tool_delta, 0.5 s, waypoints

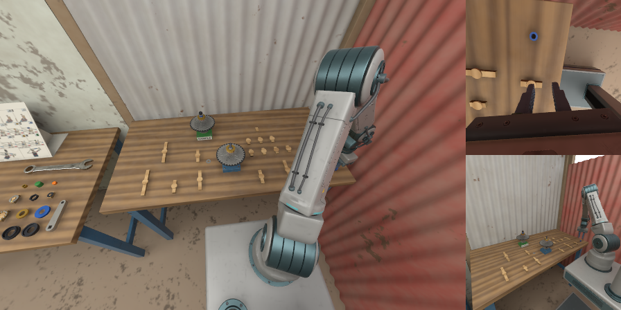R 443 634 432, 1 100 0, 30 0 -96, 30. Base. Head -7 52. Camera 732, 0 79 61, 100 0 0

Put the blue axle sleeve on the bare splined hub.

R591491555501499457500 B500500500
